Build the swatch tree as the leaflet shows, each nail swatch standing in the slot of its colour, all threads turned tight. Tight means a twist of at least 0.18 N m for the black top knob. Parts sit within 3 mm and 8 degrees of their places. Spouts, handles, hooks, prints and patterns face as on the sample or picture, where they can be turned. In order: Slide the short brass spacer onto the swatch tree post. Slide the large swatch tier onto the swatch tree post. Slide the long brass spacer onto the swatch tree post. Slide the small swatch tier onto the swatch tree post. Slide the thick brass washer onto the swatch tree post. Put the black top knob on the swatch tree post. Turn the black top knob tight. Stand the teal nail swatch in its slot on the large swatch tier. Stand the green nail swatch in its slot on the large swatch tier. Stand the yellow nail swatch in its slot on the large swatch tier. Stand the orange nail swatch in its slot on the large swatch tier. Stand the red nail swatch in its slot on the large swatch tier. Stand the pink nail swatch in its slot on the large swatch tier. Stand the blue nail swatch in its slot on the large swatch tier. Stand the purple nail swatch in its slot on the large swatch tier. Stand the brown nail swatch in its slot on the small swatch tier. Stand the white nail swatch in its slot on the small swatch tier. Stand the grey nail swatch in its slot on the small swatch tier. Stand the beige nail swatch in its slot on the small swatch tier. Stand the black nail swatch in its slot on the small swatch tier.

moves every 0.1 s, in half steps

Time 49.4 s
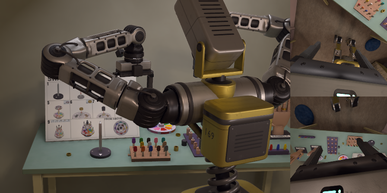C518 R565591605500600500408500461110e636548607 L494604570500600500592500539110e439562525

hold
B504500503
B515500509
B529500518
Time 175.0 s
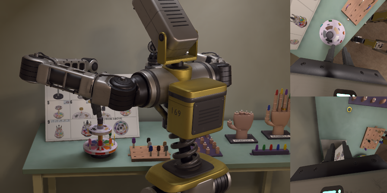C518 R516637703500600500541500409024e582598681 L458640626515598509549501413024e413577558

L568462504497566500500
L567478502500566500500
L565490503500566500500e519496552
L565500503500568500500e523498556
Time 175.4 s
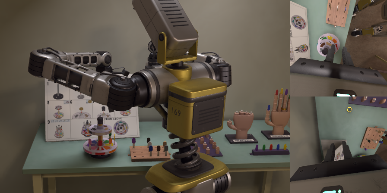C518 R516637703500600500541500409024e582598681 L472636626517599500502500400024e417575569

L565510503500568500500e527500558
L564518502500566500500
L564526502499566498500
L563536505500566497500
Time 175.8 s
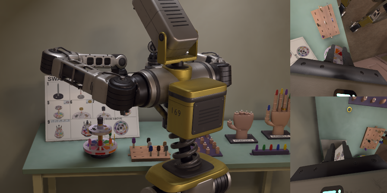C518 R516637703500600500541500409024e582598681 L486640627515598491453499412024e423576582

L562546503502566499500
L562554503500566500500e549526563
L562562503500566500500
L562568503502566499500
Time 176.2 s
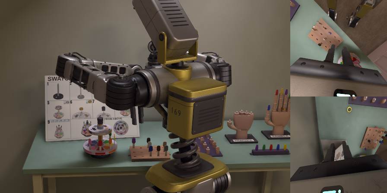C518 R516637703500600500541500409024e582598681 L500653628510598485417500445024e434583596

L562574503502568499500
L558578504500562500500
L551580505501554502500
L534576503503538500500e547538526
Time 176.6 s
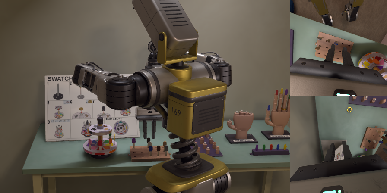C518 R516637703500600500541500409024e582598681 L511670628502598482401499485024e447594606

L517568502502518499500
L504554502
L500542500
L500528500
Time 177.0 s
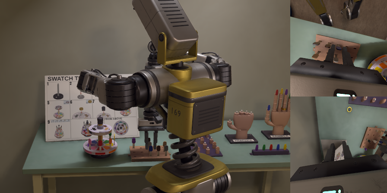C518 R516637703500600500541500409024e582598681 L512681628502598483401500489024e451601608

L500512500
hold
hold
hold
L500500500500500500490
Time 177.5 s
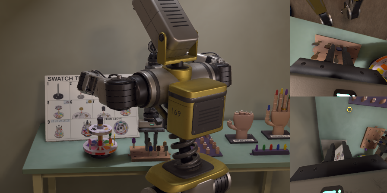C518 R516637703500600500541500409024e582598681 L512681629502598483401500489024e451602607

hold
hold
hold
L500490500
L500472500
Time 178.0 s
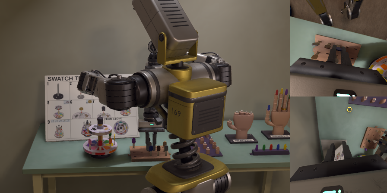C518 R516637703500600500541500409024e582598681 L512681628502598483401500489016e451601607

L498450504
L496432508
L487422521500494500500e487450497
L473420540500488500500
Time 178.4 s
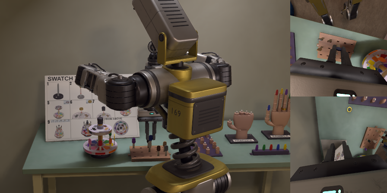C518 R516637703500600500541500409024e582598681 L511667631502599483401500487016e449594607

L463430559500484500500
L453450575498480501500
L444462580498476501500
L438466579500474500500e499484498
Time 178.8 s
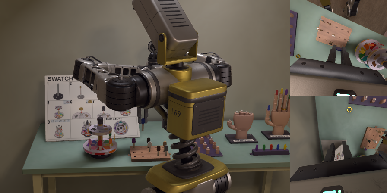C518 R516637703500600500541500409024e582598681 L502655646504598483404500473016e447589606

L430466573500472500500
L426466564500472500500
L417464547500470500500
L409462531501470502500
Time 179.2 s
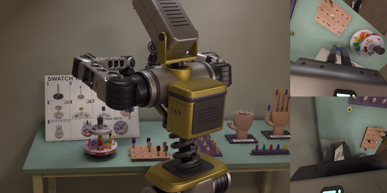C518 R516637703500600500541500409024e582598681 L485648659508598484412500453016e446586605

L405462511501470502500e460478471
L406464489500470500500e450476461
L405472472500472500500e441480450
L407484460500476500500
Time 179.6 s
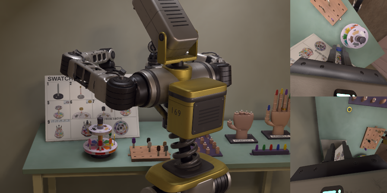C518 R516637703500600500541500409024e582598681 L465640658511598487424500435016e435582597

L413508458500478500500
L423540460500480500500
L441570469500484500500
L459590479500488500500e481538480
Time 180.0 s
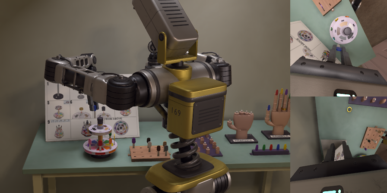C518 R516637703500600500541500409024e582598681 L449647650514598489434501425016e425586586

L474596488e491538492
L486590493
L495572497501498502500
L500552500
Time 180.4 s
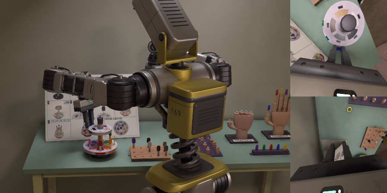C518 R516637703500600500541500409024e582598681 L445666648514598489437500422016e424594585

L501530502
L500512500
hold
hold
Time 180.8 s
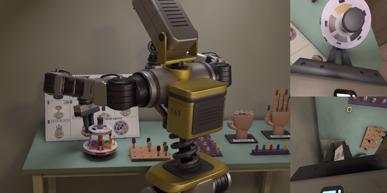C518 R516637703500600500541500409024e582598681 L445670648513599490437500422016e424596585

hold
L500504500
L500512500499500498500
L500516500
L500514500
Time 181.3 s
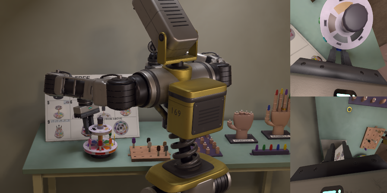C518 R516637703500600500541500409024e582598681 L445672648514598489437500422016e424598586

L500514500
L500512500
L500508500
hold
hold
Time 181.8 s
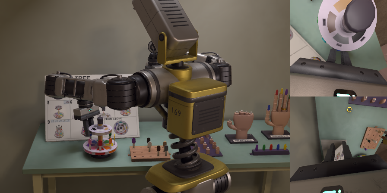C518 R516637703500600500541500409024e582598681 L445674648514598489437500422016e425599586

L500504500500500500508
hold
hold
hold
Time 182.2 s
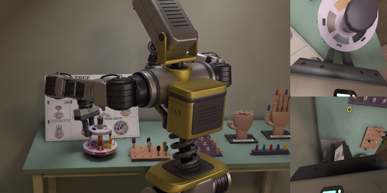C518 R516637703500600500541500409024e582598681 L445675648514598489437500422024e425599586

L500486500
L500464500
L501438502e493460495
L504416502500502500500
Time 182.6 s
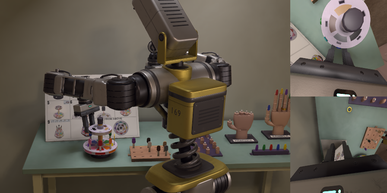C518 R516637703500600500541500409024e582598681 L445668648514598489437500422024e424595585

L515406506500508500500
L527408511500514500500
L548434517500522500500
L567474525500530500500e534486542
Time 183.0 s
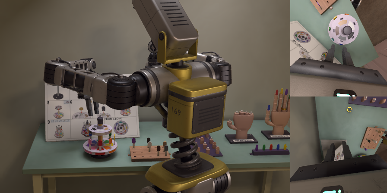C518 R516637703500600500541500409024e582597681 L451649650513599488430501429024e425586587

L586510525500538500500e545498551
L596530519500544500500
L602536507500548500500
L603538493500548500500
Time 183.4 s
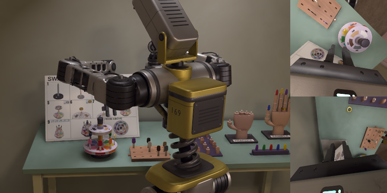C518 R516637703500600500541500409024e582598681 L471654654508598485411500454024e435588598

L598538481500546500500
L592540473500542500500e539514528
L575552475500534500500
L550572482500524500500
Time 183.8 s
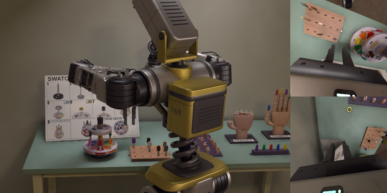C518 R516637703500600500541500409024e582597681 L490663649503599483401500484024e444592604

L527580488500512500500
L509568495500504500500
L502554499
L500542500
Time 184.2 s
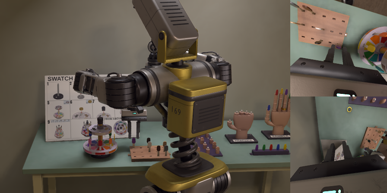C518 R516637703500600500541500409024e582597681 L493678648502598482401500490024e448601605

L500528500
L500512500
hold
hold
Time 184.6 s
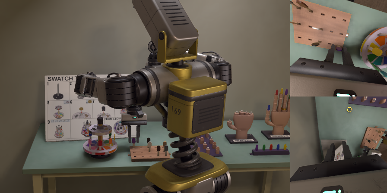C518 R516637703500600500541500409024e582597681 L494682648502598483401500489024e448604605

L500500500500500500490
hold
hold
hold
L500490500
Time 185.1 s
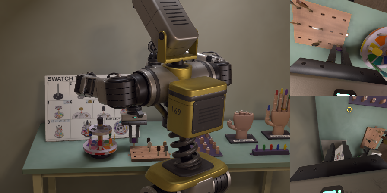C518 R516637703500600500541500409024e582597681 L494682648502598483401500489016e448604605

L500472500e493478501
L495452504500498500500e491466502
L488438510500492500500
L469434523500480500500
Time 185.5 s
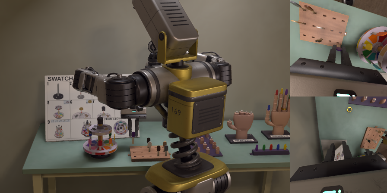C518 R516637703500600500541500409024e582597681 L492672649502599483401500487016e446598605

L448442538500464500500
L430450550500452500500
L423454551500446500500
L419454543500442500500e482476491
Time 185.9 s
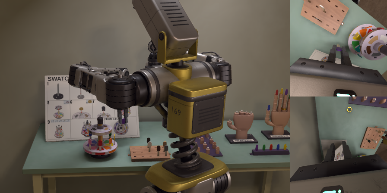C518 R516637703500600500541500409024e582597681 L479661658508598484410500456016e443593603

L417452535500438500500e480474488
L418450521500438500500e472474479
L422450502500438500500
L428452482500438500500
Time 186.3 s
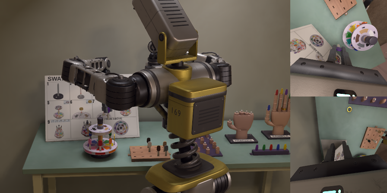C518 R516637703500600500541500409024e582598681 L461650662514598489439500420016e437588599

L436450460500438500500
L442456439500440500500
L449466423500444500500e432470405
L457494419500448500500e442482408
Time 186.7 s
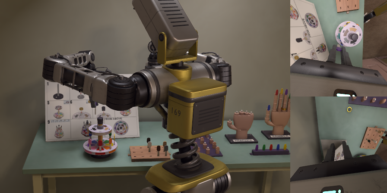C518 R516637703500600500541500409024e582598681 L449641650517598497480501402016e422582582

L462530425500454500500e453504414
L470564442497464500500e469522440
L480588460497476500500e482536466
L489596478500486500500e490540482
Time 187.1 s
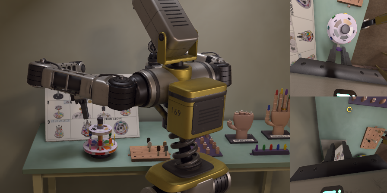C518 R516637703500600500541500409024e582598681 L442653638517598501507500400016e415585568

L494590489500494500500
L496572495500498500500
L500552500
L500530500
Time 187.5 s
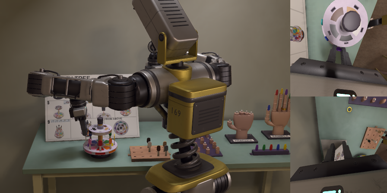C518 R516637703500600500541500409024e582598681 L441668636517598502510500401016e415593568

hold
L500502500
hold
hold
L500506500
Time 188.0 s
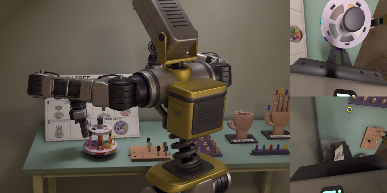C518 R516637703500600500541500409024e582598681 L441670636517598502510500401016e415594568

L500512500503500500500
L502514499
L502514499
L500514500
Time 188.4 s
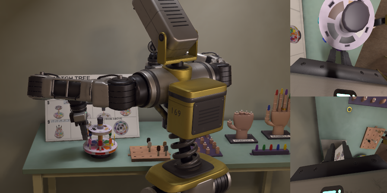C518 R516637703500600500541500409024e582598681 L442673636517598503510501401016e415595568

L498514501
hold
hold
hold
L500504500500500500508
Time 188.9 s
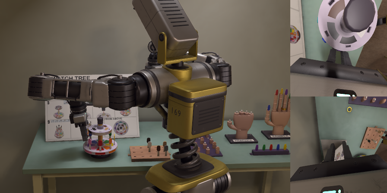C518 R516637703500600500541500409024e582598681 L441674636517598503510502401016e415596568

hold
L500502500
hold
L500486500
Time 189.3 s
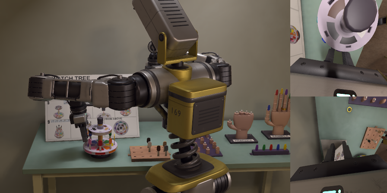C518 R516637703500600500541500409024e582598681 L441674636517598503510501401024e415596569

L500466500
L502442499e496466495
L503420497500502500500
L507404496500506500500
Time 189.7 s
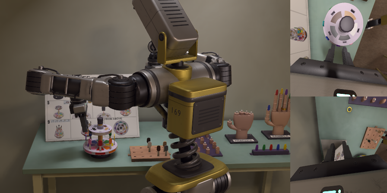C518 R516637703500600500541500409024e582598681 L442660636517598503509502400024e414590567

L516398494498510501500
L532404489498518501500
L553418482498528501500e507456505
L571448476500540503500e510466515
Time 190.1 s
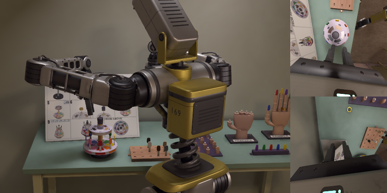C518 R516637703500600500541500409024e582598681 L450641633516599500493501400024e414581566

L587486470500550503500e511484522
L594518469500556503500
L596536472501556504500
L597544480501554504500
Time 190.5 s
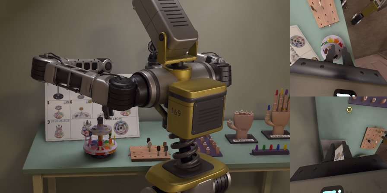C518 R516637703500600500541500409024e582598681 L471645627512599495454501411024e418580573

L595546486501554504500
L596546494503554503500e547516576
L597544498503554503500
L598544502503556503500
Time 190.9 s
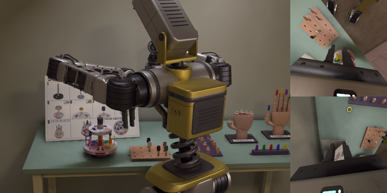C518 R516637703500600500541500409024e582598681 L491655625506600493422500437024e427584589

L597544508504554502500
L597542511504554502500
L595542512504554502500
L587548514503548500500e582524552
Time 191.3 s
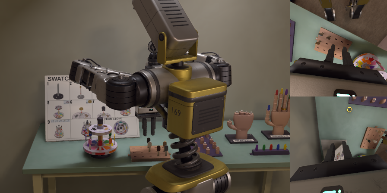C518 R516637703500600500541500409024e582598681 L512665628501600493404499473024e444590604

L573556513503540500500e573532538
L549558509503528500500e553536524
L524556504e526530510
L506550501502502499500
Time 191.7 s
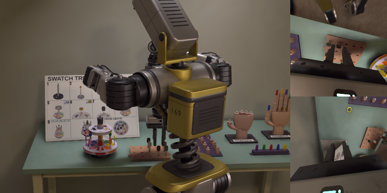C518 R516637703500600500541500409024e582598681 L521677629500600494401499489024e456597610

L498538501
L498524501
L500512500
hold
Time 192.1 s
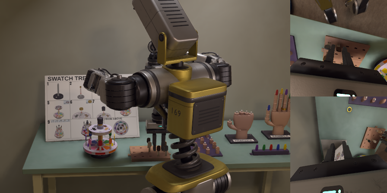C518 R516637703500600500541500409024e582598681 L521682629500600495401500489024e457600610

hold
hold
L500498500500500500490
hold
hold
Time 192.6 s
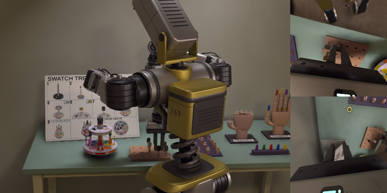C518 R516637703500600500541500409024e582598681 L521681629500600495401500489016e457600610

hold
L500490500
L500472500
L498448501500498500500
